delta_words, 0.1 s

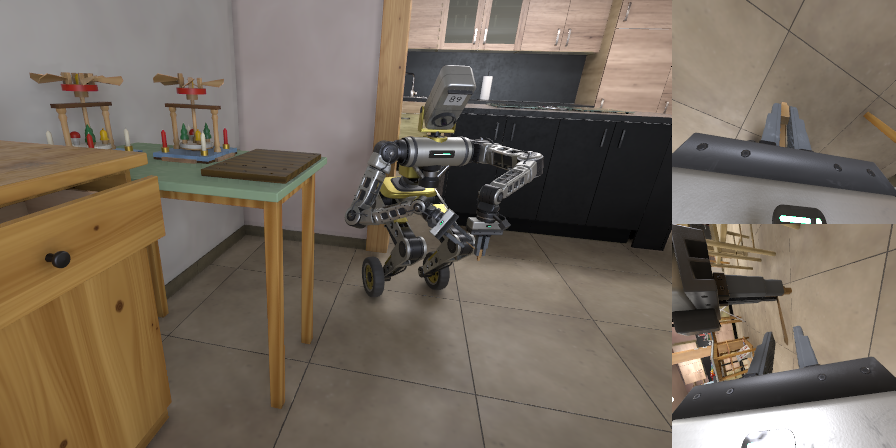R 493 521 1232, 76 51 -40, -57 82 -4, 27. L 524 531 1161, 0 100 -1, -100 -1 -8, 10. Base. Camera 1032, 1 36 93, 100 -4 0

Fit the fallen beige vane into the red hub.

R right 0 open 8 L right 0 close 10 B500500500
